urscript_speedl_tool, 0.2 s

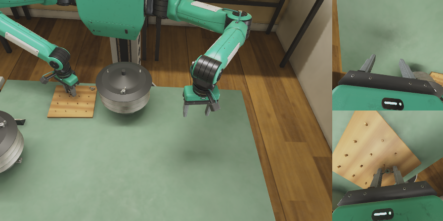R -389 920 806, 0 100 1, -84 0 55, 32. L 162 702 547, 1 100 0, -99 1 -11, 70. Camera 945, 6 79 62, 100 -8 0

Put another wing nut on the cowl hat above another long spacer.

speedl(in_tool([0.002, -0.005, -0.110, 0.00, 0.00, 0.00]), a=5) # right
rq_move(255) # right
speedl(in_tool([0.000, 0.000, 0.000, 0.00, 0.00, 0.00]), a=5) # left
rq_move(92) # left
